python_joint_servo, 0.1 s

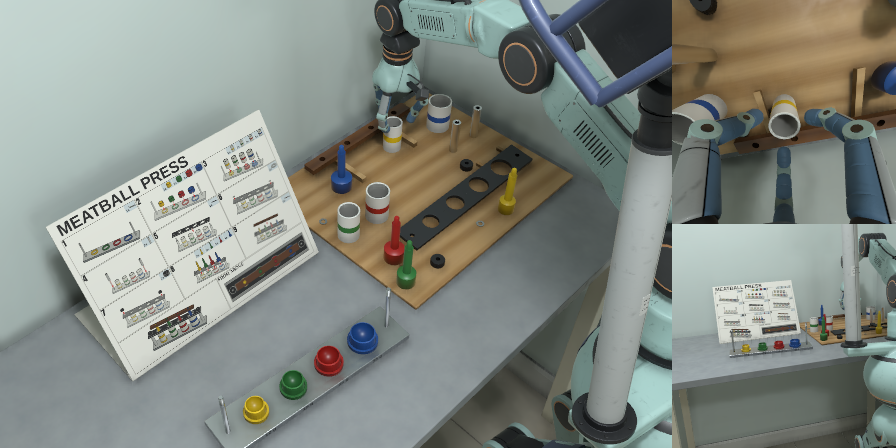R joints -5 51 50 -1 69 -55, 645 53 91, 0 0 -100, 50 86 0, 54, tips 0 -35 147, 30 18 147, -31 18 147. Torso joints 239. Base. Camera -393 835 1128, 59 -36 -73, -53 -85 0
arm.servo_j([-0.079, 0.895, 0.879, -0.013, 1.205, -0.960])
arm.gripper.move(0.054)
arm.move_thumb(0.000, -0.035, 0.147)
arm.move_index(0.030, 0.018, 0.147)
arm.move_middle(-0.031, 0.018, 0.147)
torso.move(0.239)
base.move(0.000, 0.000, 0.000)

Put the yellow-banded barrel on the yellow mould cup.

arm.servo_j([-0.079, 0.911, 0.891, -0.013, 1.176, -0.960])
arm.gripper.move(0.055)
arm.move_thumb(0.000, -0.036, 0.147)
arm.move_index(0.031, 0.018, 0.147)
arm.move_middle(-0.032, 0.018, 0.146)
